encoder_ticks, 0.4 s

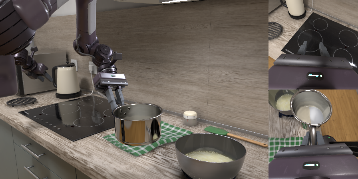R joints 124 -8 -143 97 -76 41 78, 418 -175 195, -20 -62 -76, -98 9 19, 23. L joints -11 23 37 126 -62 -62 72, 471 457 206, 69 32 -64, 42 -91 0, 44. Torso joints 869. Camera -128 -831 446, 67 71 -22, 72 -69 -3
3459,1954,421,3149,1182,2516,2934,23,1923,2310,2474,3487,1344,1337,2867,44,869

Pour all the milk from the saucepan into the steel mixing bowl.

3493,2005,384,3175,1211,2350,2935,0,1924,2310,2475,3487,1342,1337,2867,44,869
